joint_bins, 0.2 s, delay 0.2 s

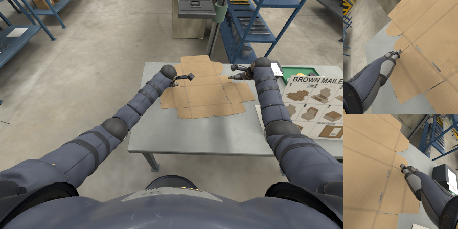R joints 43 24 -13 57 25 -75 6, 654 -376 842, -24 5 -97, 96 -16 -24, 30, tips 56 104 74, 27 144 97, 5 153 102, -18 145 97, -40 123 85. L joints 44 -2 -42 64 11 -82 40, 611 4 835, -24 0 -97, -97 -4 24, 30, tips 57 -104 74, 27 -144 97, 4 -154 102, -17 -145 97, -40 -123 85. Torso joints 743. Base. Head 0 59. Camera 119 0 1440, 52 0 -85, 0 -100 0

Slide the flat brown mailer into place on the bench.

130 126 127 117 127 136 126 78 128 128 128 128 128 128 128 128 128 128 128 128 128 128 128 130 129 121 122 132 134 131 78 127 128 128 128 128 128 128 128 128 128 128 128 128 128 128 127 128 128 128 128 128
